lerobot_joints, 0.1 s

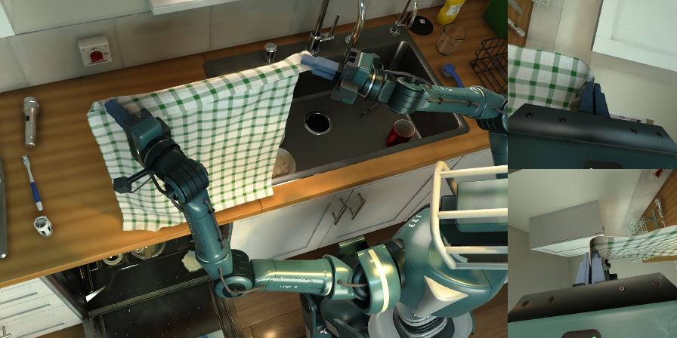R joints 136 -9 -80 64 66 -33 -30, 424 280 1485, 59 80 6, 4 4 -100, 2. L joints 123 74 -50 69 56 -71 90, 421 671 1473, 91 42 -5, 5 1 100, 2. Torso joints 367. Camera -150 671 2241, 43 -24 -87, -33 -94 9
{"right_j1.pos": 136.3, "right_j2.pos": -8.5, "right_j3.pos": -80.5, "right_j4.pos": 64.2, "right_j5.pos": 65.6, "right_j6.pos": -33.4, "right_j7.pos": -29.6, "right_grip.pos": 2, "left_j1.pos": 123.1, "left_j2.pos": 73.6, "left_j3.pos": -50.4, "left_j4.pos": 68.9, "left_j5.pos": 56.0, "left_j6.pos": -71.3, "left_j7.pos": 90.3, "left_grip.pos": 2, "t1.pos": 366.8}

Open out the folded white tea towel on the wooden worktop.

{"right_j1.pos": 136.5, "right_j2.pos": -8.5, "right_j3.pos": -80.3, "right_j4.pos": 64.2, "right_j5.pos": 65.8, "right_j6.pos": -33.6, "right_j7.pos": -29.7, "right_grip.pos": 0, "left_j1.pos": 123.0, "left_j2.pos": 73.8, "left_j3.pos": -50.3, "left_j4.pos": 69.4, "left_j5.pos": 55.5, "left_j6.pos": -71.3, "left_j7.pos": 91.1, "left_grip.pos": 0, "t1.pos": 366.8}
